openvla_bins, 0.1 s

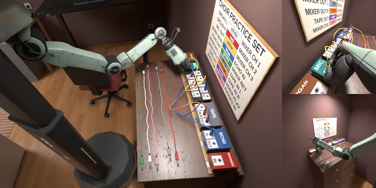R 300 -186 1069, 64 40 66, 21 74 -64, 0, tips 22 42 129, 24 69 131, 8 54 76, -14 52 68. Base. Camera 797, -12 -64 -76

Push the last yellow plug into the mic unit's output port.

128 127 126 128 128 128 3 128 128 128 128 128 128 128 128 128 128 128 128 128 128 128
